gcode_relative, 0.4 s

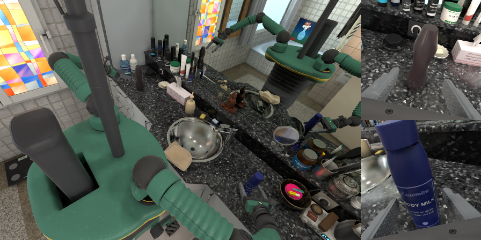R 508 -414 887, 64 64 -42, 71 -70 0, 82. L 403 696 981, 84 0 -54, 0 -100 0, 81. Base. Camera -69 -439 1743, 49 50 -72, 77 -63 9

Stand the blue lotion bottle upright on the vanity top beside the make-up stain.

T1 G91 G1 X-38.4 Y-38.4 Z25.6
